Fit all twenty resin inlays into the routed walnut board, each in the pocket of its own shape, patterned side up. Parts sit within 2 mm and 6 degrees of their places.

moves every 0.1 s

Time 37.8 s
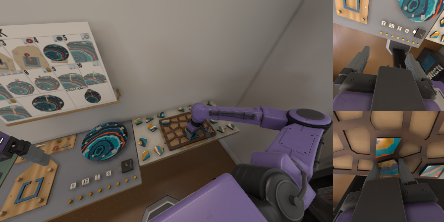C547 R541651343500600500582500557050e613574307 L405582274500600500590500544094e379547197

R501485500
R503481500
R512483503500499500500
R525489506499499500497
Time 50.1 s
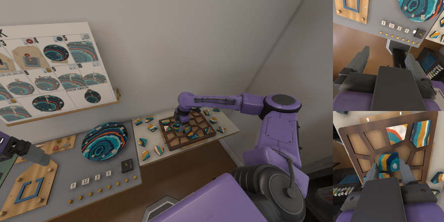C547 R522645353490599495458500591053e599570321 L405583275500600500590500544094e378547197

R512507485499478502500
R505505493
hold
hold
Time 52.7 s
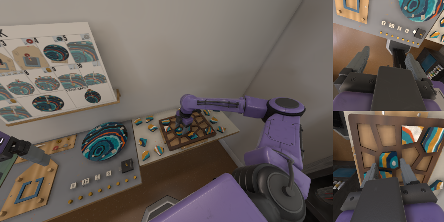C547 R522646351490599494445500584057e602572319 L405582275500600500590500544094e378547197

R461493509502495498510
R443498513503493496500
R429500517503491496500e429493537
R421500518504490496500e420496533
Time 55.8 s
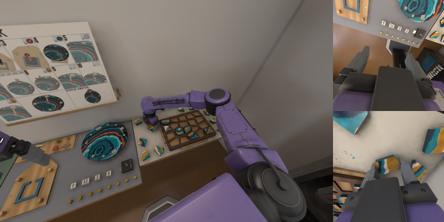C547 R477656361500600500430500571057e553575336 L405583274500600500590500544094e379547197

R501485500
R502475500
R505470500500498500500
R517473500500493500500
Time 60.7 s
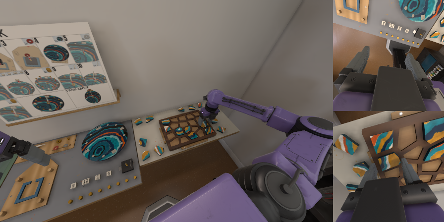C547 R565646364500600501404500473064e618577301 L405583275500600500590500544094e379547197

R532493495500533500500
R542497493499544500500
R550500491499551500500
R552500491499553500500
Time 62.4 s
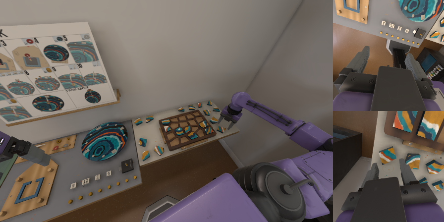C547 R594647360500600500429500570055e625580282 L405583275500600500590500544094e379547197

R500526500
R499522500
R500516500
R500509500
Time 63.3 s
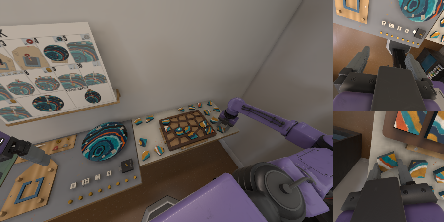C547 R594656360500600499429500570045e625580285 L405583274500600500590500544094e379547197

R500494500
R499486500
R498476500
R495470499500503500500
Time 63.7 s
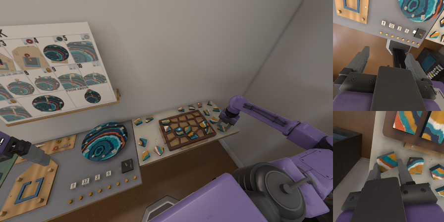C547 R594653360500600499429500570045e625580284 L405583274500600500590500544094e379547197

R484472496500511500500
R468480493500522500500
R445490488500537499500
R427496485500550500500
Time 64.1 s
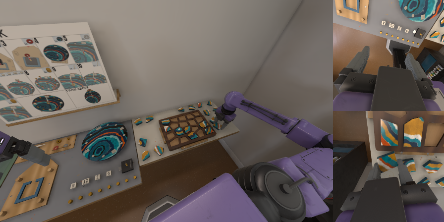C547 R585645358500600500446500584045e624579285 L405583275500600500590500544094e378547197

R414499482500558500500
R409500481499562501500
R407500480499563501500
R408500480500564501500
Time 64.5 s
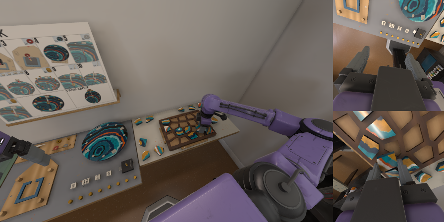C547 R551645351500600500523500597045e619577299 L405583275500600500590500544094e379547197

R408501480500564500500
R409501480500563500500e448495560
R415504482500558501500e443497554
R426506484500550501500e447499543
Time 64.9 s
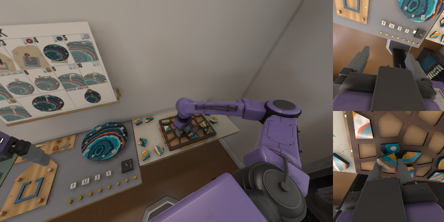C547 R521645344501600500582499558045e602575319 L405582274500600500590500544094e379547197

R447507488500536501500
R468506493500522501500
R486504497500511501500
hold
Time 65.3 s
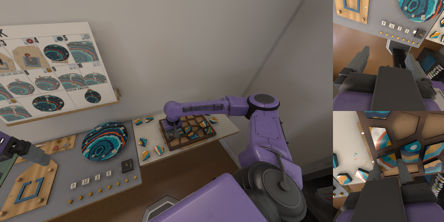C547 R509647341501600499594500534045e590574327 L405583275500600500590500544094e379547197

hold
hold
hold
R500503500
R500506500
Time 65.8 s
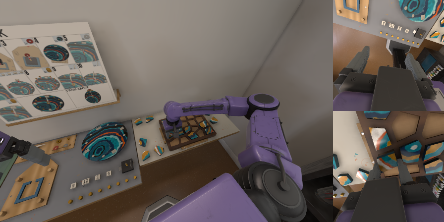C547 R509648341500600499594500534045e590575327 L405583275500600500590500544094e379547197

R500508500
R500508500
R500508500501499500500
R500507500
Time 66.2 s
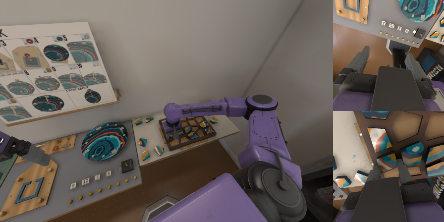C547 R509651341500600500594500534045e589575327 L405583274500600500590500544094e379547197

R500506500
R500505500
hold
hold
hold
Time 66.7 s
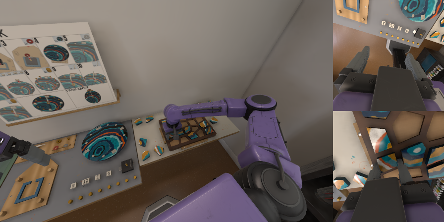C547 R509652341500600500594500534045e589576328 L405583275500600500590500544094e379547197

R500501500499500500510
R500501500499500500505
hold
hold
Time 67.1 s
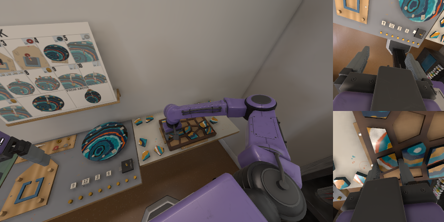C547 R509652341500600500594500534050e589576328 L405583275500600500590500544094e379547197

R501498500
R501493500
R500487500
R499481500
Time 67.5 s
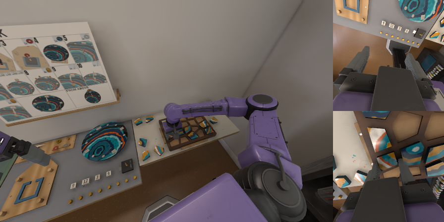C547 R509650341500600499594500534050e590575327 L405583274500600500590500544094e379547197

R492481498500496500500
R481486496500490500500
R465492494500480500506e470500514 Le500500501
R449497491500471500500e454504519
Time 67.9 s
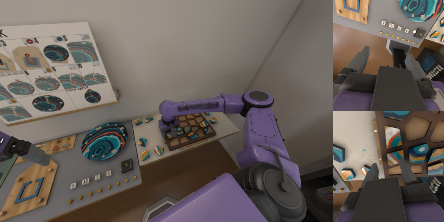C547 R502645340500600500588500548056e585573330 L405583275500600500590500544094e378547197

R437499489500464500500e441507520
R430500488500461500500e434507518
R431500487500461501500e435506512
R437500488500464501500e440508506
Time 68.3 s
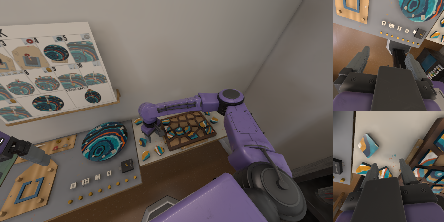C547 R479645336501600499558500581056e564575335 L405583274500600500590500544094e379547197

R451500490501471501500e454507502
R467499494501481501500
R483500497501490501500
hold
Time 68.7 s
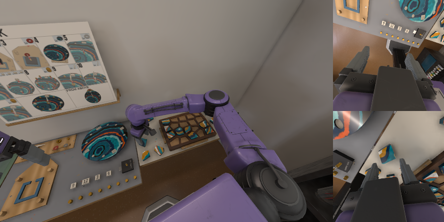C547 R468645333501600500539500592056e551577336 L405582275500600500590500544094e379547197

R499500500500499501500
hold
hold
hold
R500508500
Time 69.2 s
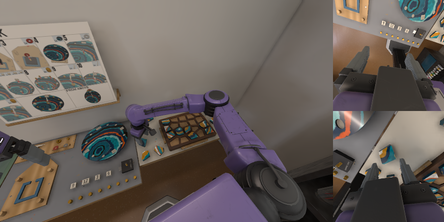C547 R468645333500600500538500592056e551577336 L405582274500600500590500544094e379547197

R500517500
R500525500
R500527500e499515499
R500523499e499514499
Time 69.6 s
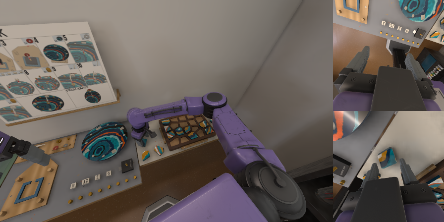C547 R468652334500600500538500592056e550580336 L405582274500600500590500544094e379547197

R500516499e499511499
R500509499
R500504500500500500481
hold
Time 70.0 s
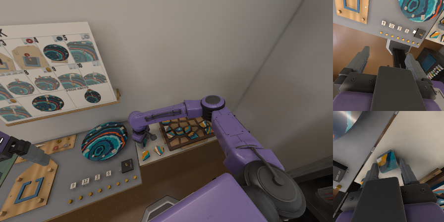C547 R468656333500600500538500592054e550583335 L405582275500600500590500544094e379547197

hold
hold
R500499500
R500493500
R500486500
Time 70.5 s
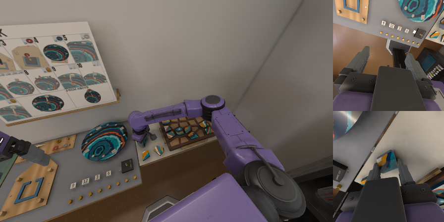C547 R468656333500600500538500592046e550583335 L405582274500600500590500544094e379547197

R501476501
R504470502e507487501
R514472506500498500500
R527480512500496500500
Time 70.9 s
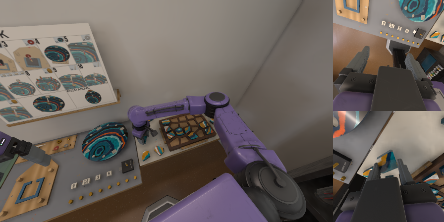C547 R470647335500600500537500593046e552579336 L405583275500600500590500544094e379547197

R545490520500493500500e543495499
R559496527500491500500e556499495
R569499531500490499500e565503489
R573499533500489499500e564504484
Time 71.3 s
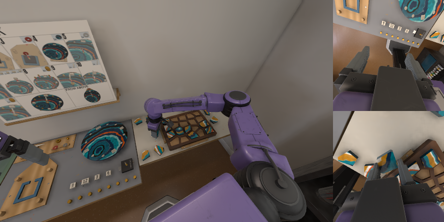C547 R490643344499600500527500596046e570577334 L405582274500600500590500544094e379547197

R575500533500489499500e562503479
R575501533500489499500e559503475
R575501534500489499500
R575501534500488499500
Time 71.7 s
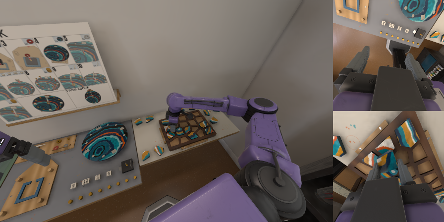C547 R515645355500600500514500599046e591579327 L405583274500600500590500544094e379547197

R575501534500488500500
R574501533500489500500
R568504530500490499500
R559506527500492499500
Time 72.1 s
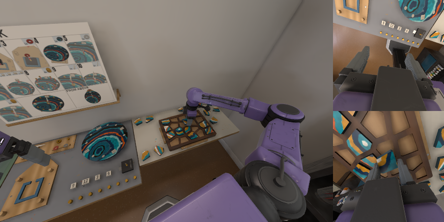C547 R539645367499600500501500600046e604578317 L405583275500600500590500544094e378547197

R542507519500494499500
R525506512500496500500
R511504505
hold
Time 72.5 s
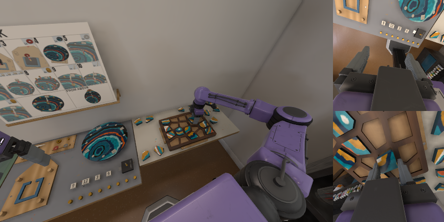C547 R548647371500600500496500600046e608578313 L405583274500600500590500544094e378547197

hold
hold
R500503500
R500507500
R500509500500499499500
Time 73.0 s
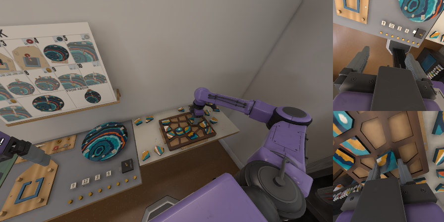C547 R549649371500600500496500600046e608578313 L405583275500600500590500544094e379547197

R500509500
R500507500
R500507500
R500506500
